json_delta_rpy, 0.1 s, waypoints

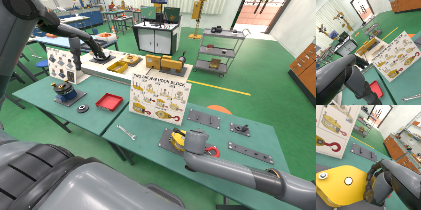R 432 -53 869, 0 1 -100, 91 -41 0, 2, tips 17 32 107, 25 56 109, 6 44 66, -13 42 59. L 405 452 1246, 0 0 -100, -100 0 0, 96, tips 17 13 122, 29 -106 123, 6 -107 125, -18 -107 121. Base. Camera 123 32 1437, 62 27 -73, 40 -92 0

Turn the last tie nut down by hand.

{"right": {"position": {"x": -0.5, "y": -0.3, "z": -0.4}, "rotation": {"roll": 0.0, "pitch": 0.0, "yaw": 2.5}, "grip": 0.01, "thumb": {"thumb_x": -0.1, "thumb_y": 0.0, "thumb_z": -0.1}, "index": {"index_x": 0.0, "index_y": 0.0, "index_z": -0.1}, "middle": {"middle_x": 0.0, "middle_y": -0.4, "middle_z": 0.7}, "ring": {"ring_x": -0.1, "ring_y": 0.0, "ring_z": 0.3}}, "left": {"position": {"x": -0.6, "y": 0.3, "z": 0.1}}}
